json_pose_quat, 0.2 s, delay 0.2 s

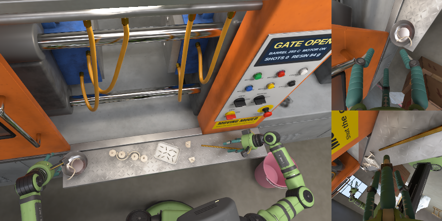R 483 -229 95, 5 68 -73, -6 -72 -69, 46. L 304 596 257, 53 7 -85, -43 -84 -33, 67. Camera 35 205 1332, 46 -7 -89, 2 -100 9
{"right": {"position": [0.483, -0.229, 0.095], "rotation": [0.369, -0.928, 0.040, -0.012], "gripper": 0.046}, "left": {"position": [0.304, 0.596, 0.257], "rotation": [0.108, -0.924, 0.263, -0.255], "gripper": 0.067}}

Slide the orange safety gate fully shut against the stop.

{"left": {"position": [0.305, 0.627, 0.301], "rotation": [0.148, -0.840, 0.380, -0.359], "gripper": 0.073}}
